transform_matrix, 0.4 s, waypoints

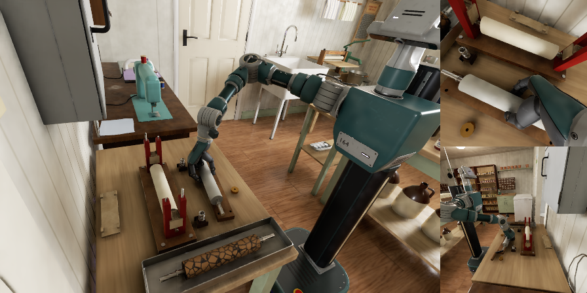R 492 -237 784, -37 32 -87, 90 -9 -42, 37, tips 15 21 124, 24 73 125, 6 73 125, -10 40 60, -21 39 54. Base. Camera 765 343 1339, -40 -74 -55, -90 42 10
matrix: 0.210 0.904 -0.374 0.492 0.943 -0.086 0.321 -0.237 0.257 -0.420 -0.870 0.784; gripper: 0.037; thumb: 0.015 0.021 0.124; index: 0.024 0.073 0.125; middle: 0.006 0.073 0.125; ring: -0.010 0.040 0.060; little: -0.021 0.039 0.054
base: 0.000 0.000 0.000

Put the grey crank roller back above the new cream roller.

matrix: 0.207 0.908 -0.364 0.494 0.944 -0.087 0.319 -0.236 0.257 -0.410 -0.875 0.800; gripper: 0.022; thumb: 0.019 0.061 0.108; index: 0.021 0.050 0.118; middle: 0.005 0.052 0.117; ring: -0.010 0.041 0.057; little: -0.021 0.041 0.052
